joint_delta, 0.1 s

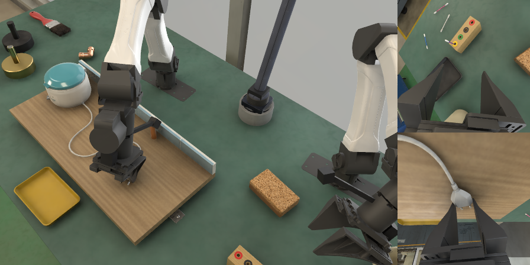R joints 29 20 97 42 95 13, 415 -106 14, 36 10 -93, -27 96 0, 34. L joints -37 -26 141 43 55 80, 312 323 75, 59 -27 -76, -79 -41 -46, 75. Camera 698 335 734, -52 -41 -75, -62 78 0

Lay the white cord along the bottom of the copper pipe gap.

R500500457546498483490
